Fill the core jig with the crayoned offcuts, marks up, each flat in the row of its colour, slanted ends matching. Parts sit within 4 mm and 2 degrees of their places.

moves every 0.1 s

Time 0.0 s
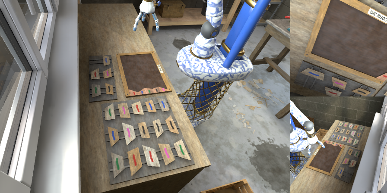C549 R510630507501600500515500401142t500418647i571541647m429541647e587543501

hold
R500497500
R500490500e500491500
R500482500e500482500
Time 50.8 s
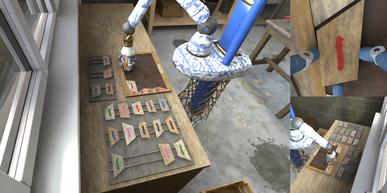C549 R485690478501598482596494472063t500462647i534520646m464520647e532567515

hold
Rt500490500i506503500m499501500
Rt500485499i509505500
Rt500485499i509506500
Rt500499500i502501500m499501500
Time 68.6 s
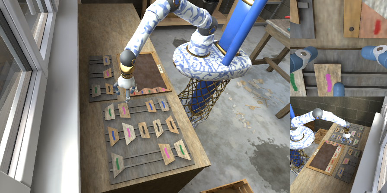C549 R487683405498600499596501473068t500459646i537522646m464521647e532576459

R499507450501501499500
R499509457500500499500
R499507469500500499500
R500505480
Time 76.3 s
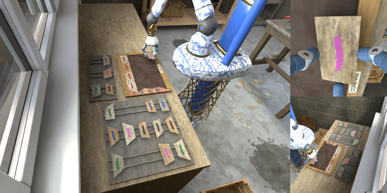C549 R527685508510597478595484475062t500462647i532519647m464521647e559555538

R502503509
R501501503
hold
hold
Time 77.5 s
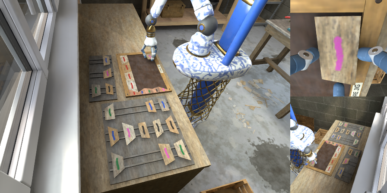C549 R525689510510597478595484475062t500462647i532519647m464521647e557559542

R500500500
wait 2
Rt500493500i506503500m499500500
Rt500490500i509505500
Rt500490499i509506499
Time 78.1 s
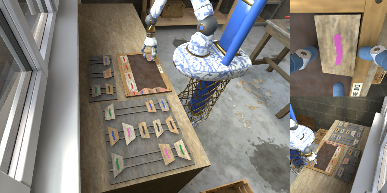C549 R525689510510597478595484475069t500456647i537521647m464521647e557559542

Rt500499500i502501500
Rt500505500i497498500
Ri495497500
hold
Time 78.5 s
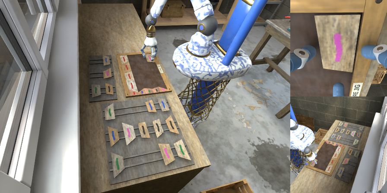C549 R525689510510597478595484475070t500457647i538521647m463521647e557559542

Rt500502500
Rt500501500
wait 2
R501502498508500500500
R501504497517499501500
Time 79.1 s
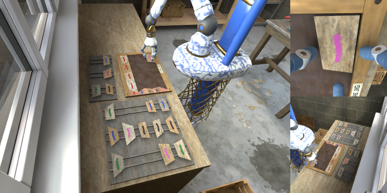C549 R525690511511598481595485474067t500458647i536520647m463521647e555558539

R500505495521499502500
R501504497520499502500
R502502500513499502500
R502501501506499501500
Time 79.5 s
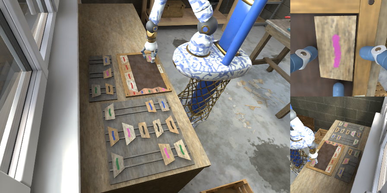C549 R526692510509599507596493473067t500459647i536520647m463521647e545552516

R503500503502500500500
R503500504m500501500
R501501504m500502501
R498501505m500503501
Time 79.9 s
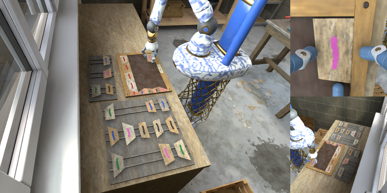C549 R526692511509599508596493473068t500459647i536520647m462521646e546552515

Rm501503501
Rm503502500
R502501499m505499500
R503501497m507497500
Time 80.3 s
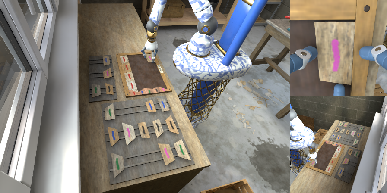C549 R526692512509599508596493473069t500459647i536520647m462523647e546552516

R500500497m507495500
R497500498m505495499
R497500499m500497499
Rm495501500
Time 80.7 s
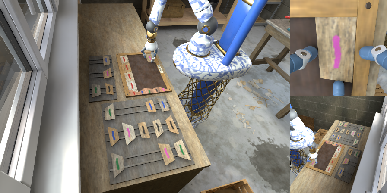C549 R526692511509599508596493473064t500459647i536520647m468518646e545552515

Rm491504500
Rm495503500
Rm498503500
hold
R500499500m501500501
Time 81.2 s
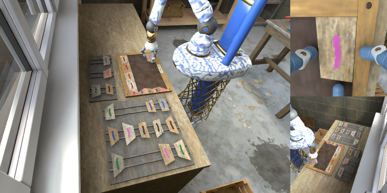C549 R526692511509599509596493473069t500459647i536520647m462522646e545552515

R500495500
R500491500499500500500m501499500
R501489501497500503500
R501490501494500507500
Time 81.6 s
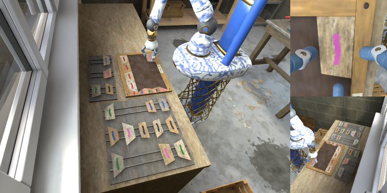C549 R526689511508599507596494473068t500459647i536520647m463522647e549550516

R500490501494500507500
R500491501495500505500
hold
hold
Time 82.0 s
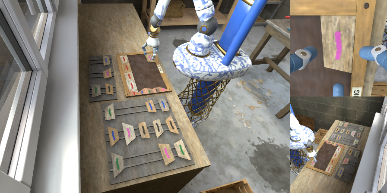C549 R526685511500600501596500473068t500459647i536520647m463521646e555547519

R500500500
hold
hold
B500505500
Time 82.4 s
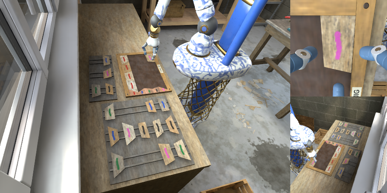C549 R526685511500600500596500473068t500459647i536520647m463521646e555547519

B500513500
B500523500
B500531500
B500539501
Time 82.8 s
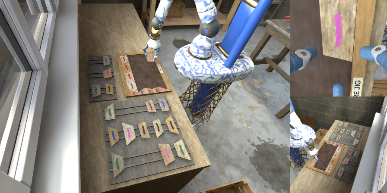C549 R528685503500600500596500473068t500459647i536520647m463521646e557547511

B500545501
B500550501
B500553500
B500555500
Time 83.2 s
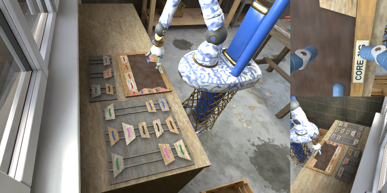C549 R533685484500600500596500473068t500459647i536520647m463521646e562547492

B500554500
B500552501
B500547501
B500542500
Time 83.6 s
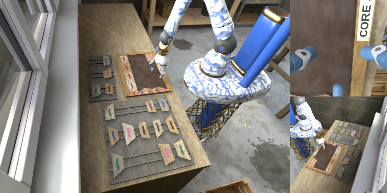C549 R538685463500600501596500473068t500459647i536520647m463521646e567547471

B500534500
B500526500
B500517501
B500508500
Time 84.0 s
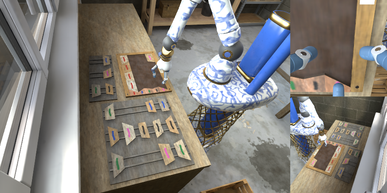C549 R541685451500600501596500473068t500459647i536520647m463521646e570547460

hold
hold
hold
hold
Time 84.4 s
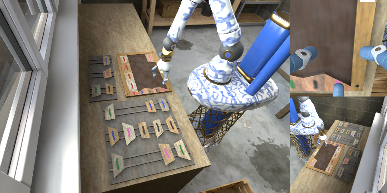C549 R541685451500600500596500473068t500459647i536520647m463521646e570547459

R498496494
R494493486
R489493475
R486496465
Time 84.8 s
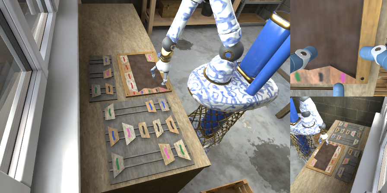C549 R538683446500600501596500473068t500459647i536520647m463521646e570546457

R482498455
R479499449
R477500446
R477500445
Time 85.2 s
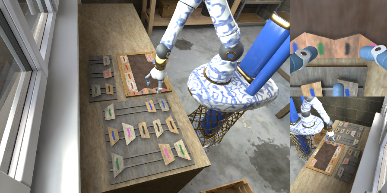C549 R529683426500600501596500473068t500459647i536520647m463521646e562549447

R477499445
R478499446
R477500446
R477500446
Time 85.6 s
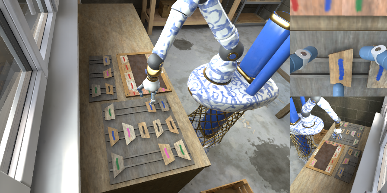C549 R519683404501600501596500473068t500459647i536520647m463521646e554554436

R477500446
R478499446499501501500
R478499446
R477500446
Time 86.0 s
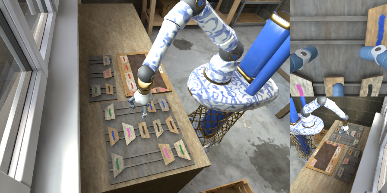C549 R508683382500600501596500473068t500459647i536520647m463521646e548563425

R477503447
R478505448
R480507452
R483508460
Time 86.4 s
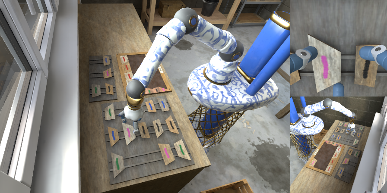C549 R498685361501600501596500473068t500459647i536520647m463521646e542576412

R487507471
R491505481
R496503491
hold
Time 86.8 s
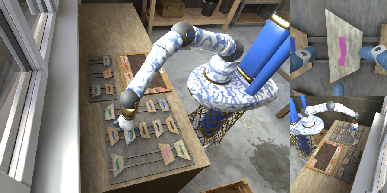C549 R494687352500600501596500473068t500459647i536520647m463521646e541584405

hold
hold
hold
R503502499
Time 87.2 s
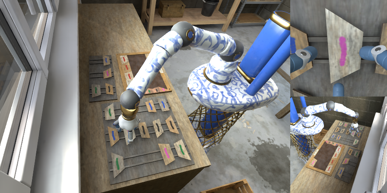C549 R494687352500600500596500473068t500459647i536520647m463521646e541584405

R506505498500500499500
R507506497
R506507497
R503507499
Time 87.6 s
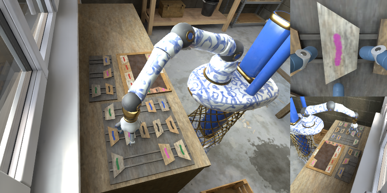C549 R497690351501600501596499473068t500459647i536520647m463521646e541584404

R501508500
R500506500
R500504500
R500502500
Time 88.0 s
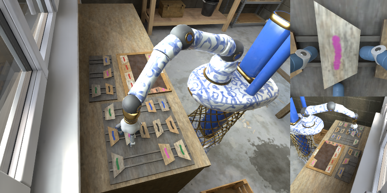C549 R497692351501600501596499473068t500459647i536520647m463521646e540586404

hold
hold
hold
Rt500504500i497498500
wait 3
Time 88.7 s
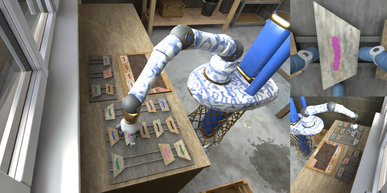C549 R497692351501600501596499473064t500462647i534519647m463521646e540586404

Rt500501500i498499500
Rt500502500i497499500
Ri496499500
Ri496498499
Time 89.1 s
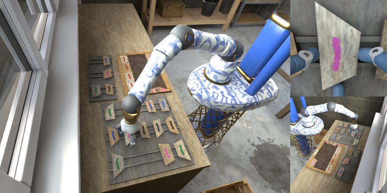C549 R497692351501600501596499473063t500462647i532520647m463521646e540586404

Ri497497499
Rt500502499i499496499
hold
hold
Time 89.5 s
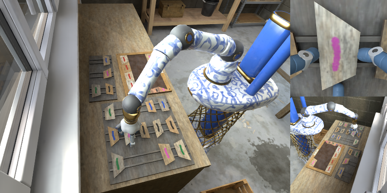C549 R497692351501600501596499473063t500462646i532519647m463521646e540586404

R500496500
R500492500
R500488500
R500486500
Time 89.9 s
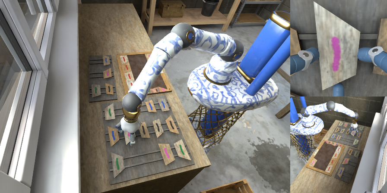C549 R497689351501600500596500473063t500462646i532519647m463521646e541584404

R500490500
hold
R500499500
hold
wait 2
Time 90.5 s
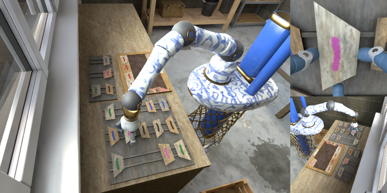C549 R497687351501600501596499473063t500462646i532519647m463521646e541583404

R502496505500504500500
R504492511501509500500
R507490520501516500500
R510491527502523501500
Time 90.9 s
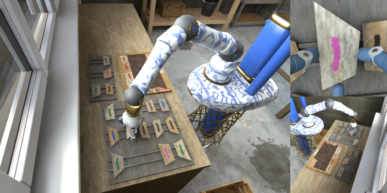C549 R499684356500600501590500457063t500462646i532519647m463521646e543578407

R513494535502530501500
R516497540502534501500
R516499542502535501500
R516500542503536501500
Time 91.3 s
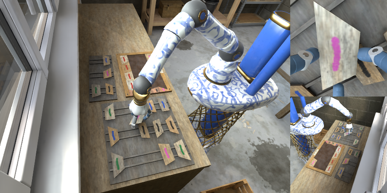C549 R506683372500600504560504420063t500462646i532519646m463521646e548566411

R516500542503536501500
R516500542503536502500
R515499542503536503500
R515499542503536503500
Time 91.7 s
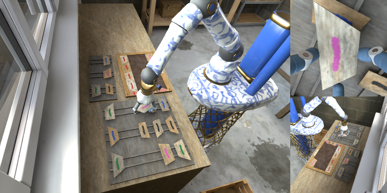C549 R513683390499600509512509401063t500462646i532519646m463521646e554558414

R516499542502536503500
R516500542502536503500
R516500542502536504500
R516500542503536504500
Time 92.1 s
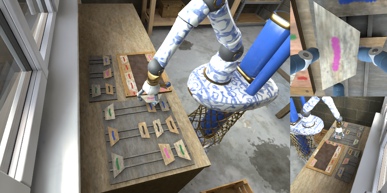C549 R521683407499599512460510409063t500462646i532519646m463521646e560552415

R516500541503535504500
R515500541503535505500
R515500542502535505500
R516499542502536506500
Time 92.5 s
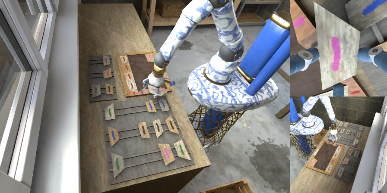C549 R528683424499599515420509440063t500462646i532519646m463521646e564548416

R516500542502536506500
R516500541502535506500
R516500542502535507500
R515500542503535507500
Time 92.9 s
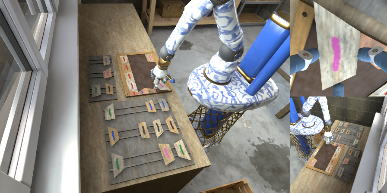C549 R535683441499598519401501488063t500462646i532519646m463521646e566546418

R514503538502532506500
R512507532502526505500
R509508523502519504500
R505505514501512503500
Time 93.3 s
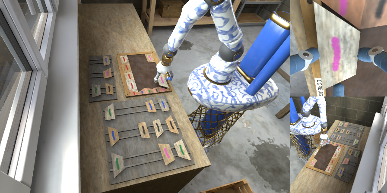C549 R540686453499598522403494522063t500462646i532519646m463521646e563548420

R503502507501506502500
R501501503
hold
hold
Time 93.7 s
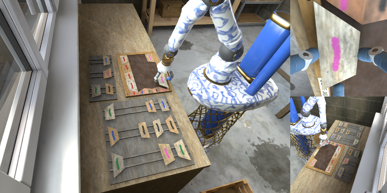C549 R541686454499597523404493525063t500462646i532519646m463521646e562548421

hold
R497502501499500500500
R494505501
R494507502498501499500
R497506501
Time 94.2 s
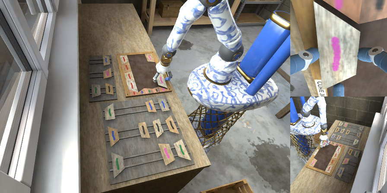C549 R539688454499598521404494526063t500462646i532519646m463521646e560550423

R499505501
R500503500
R500502499
hold
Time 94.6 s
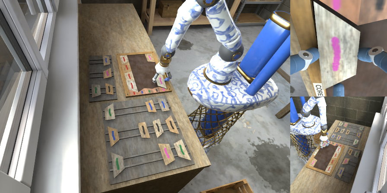C549 R539690455500598521404494526063t500462646i532519646m463521646e559551423

R500500500
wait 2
Rt500493500i506503500
Rt500490500i509505500
Rt500490499i509506499
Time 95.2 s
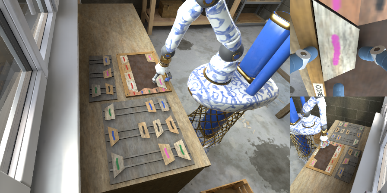C549 R539690455500598521404494526070t500457646i537521647m463521646e559551424

Rt500499500i502501500
Rt500504500i497498500
Rt500506500
Rt500504500i497498500
